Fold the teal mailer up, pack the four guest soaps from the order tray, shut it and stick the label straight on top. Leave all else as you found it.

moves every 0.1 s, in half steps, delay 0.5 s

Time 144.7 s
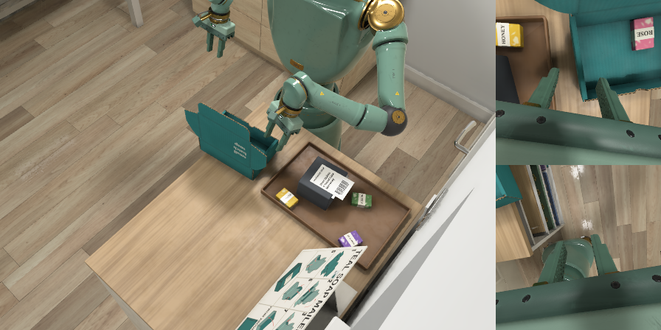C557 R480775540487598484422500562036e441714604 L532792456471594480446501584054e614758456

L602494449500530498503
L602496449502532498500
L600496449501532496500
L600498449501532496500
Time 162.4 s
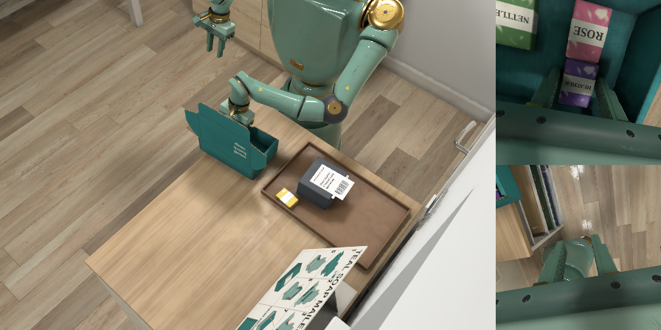C557 R480775540487598484422500562036e441714604 L496816479486597480417500556051e574766473

L502498502
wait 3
L502488500
L502474500
L503448504
L505426507
L515414501
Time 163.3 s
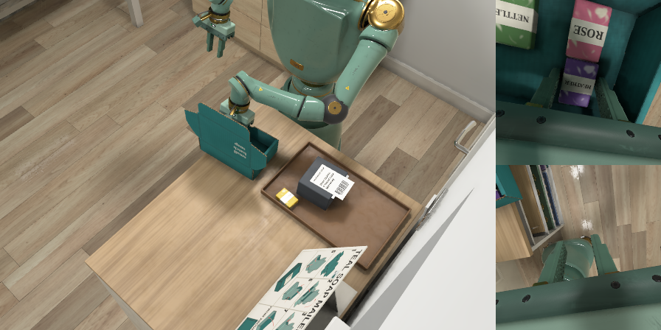C557 R480775540487598484422500562036e441714604 L497816480486597480417500556051e574766473

L527416491502502498504
L549438468502506498500e537470462
L569464447504508497505e565488460
L585482434503508495500e585496458
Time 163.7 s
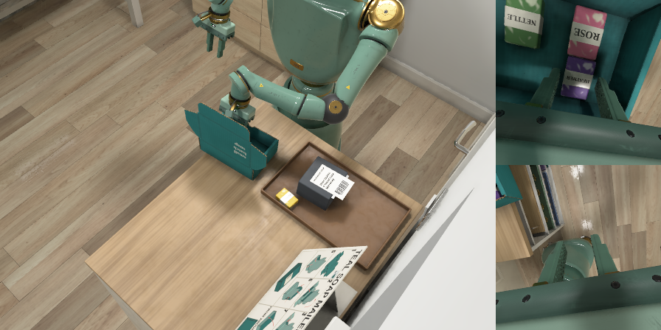C557 R480775540487598484422500562036e441714604 L497808480486597480417500556051e574764471

L588486431503508495504e591494463
L587488427503508495500e594496469
L585490424504508497504
L573496416503508495500
